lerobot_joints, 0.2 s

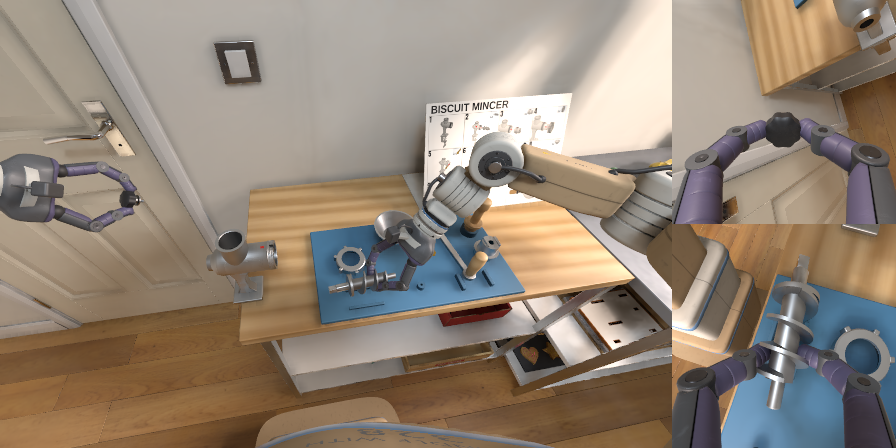R joints 69 39 -75 94 -70 12 127, 365 -140 87, -15 56 -82, 97 25 0, 20, tips 0 -19 144, 0 18 145. L joints 97 67 -86 104 -54 9 110, 497 299 255, 49 -50 -72, -74 20 -64, 23, tips 0 19 145, 0 -20 146. Torso joints 496. Base. Head -9 49. Camera 99 -11 583, 65 -11 -75, -16 -99 0
{"right_j1.pos": 69.5, "right_j2.pos": 39.5, "right_j3.pos": -75.4, "right_j4.pos": 94.1, "right_j5.pos": -70.0, "right_j6.pos": 11.7, "right_j7.pos": 126.9, "right_grip.pos": 16, "right_thumb_x.pos": 0.0, "right_thumb_y.pos": -19.1, "right_thumb_z.pos": 144.3, "right_index_x.pos": 0.0, "right_index_y.pos": 17.6, "right_index_z.pos": 145.4, "left_j1.pos": 96.8, "left_j2.pos": 67.1, "left_j3.pos": -86.0, "left_j4.pos": 104.0, "left_j5.pos": -54.0, "left_j6.pos": 9.1, "left_j7.pos": 109.6, "left_grip.pos": 18, "left_thumb_x.pos": 0.0, "left_thumb_y.pos": 19.4, "left_thumb_z.pos": 145.1, "left_index_x.pos": 0.0, "left_index_y.pos": -20.2, "left_index_z.pos": 145.7, "t1.pos": 496.3, "forward.pos": 0.0, "left.pos": 0.0, "turn_left.pos": 0.0, "pan.pos": -9.1, "tilt.pos": 48.6}

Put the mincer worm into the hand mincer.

{"right_j1.pos": 69.8, "right_j2.pos": 39.7, "right_j3.pos": -75.4, "right_j4.pos": 94.2, "right_j5.pos": -70.1, "right_j6.pos": 12.2, "right_j7.pos": 126.9, "right_grip.pos": 4, "right_thumb_x.pos": 0.0, "right_thumb_y.pos": 2.9, "right_thumb_z.pos": 134.8, "right_index_x.pos": 0.0, "right_index_y.pos": -15.6, "right_index_z.pos": 127.9, "left_j1.pos": 96.8, "left_j2.pos": 67.1, "left_j3.pos": -85.9, "left_j4.pos": 104.0, "left_j5.pos": -54.1, "left_j6.pos": 9.1, "left_j7.pos": 109.6, "left_grip.pos": 6, "left_thumb_x.pos": 0.0, "left_thumb_y.pos": -4.4, "left_thumb_z.pos": 133.7, "left_index_x.pos": 0.0, "left_index_y.pos": 15.3, "left_index_z.pos": 127.3, "t1.pos": 496.4, "forward.pos": 0.1, "left.pos": 0.2, "turn_left.pos": 0.0, "pan.pos": -8.9, "tilt.pos": 48.6}
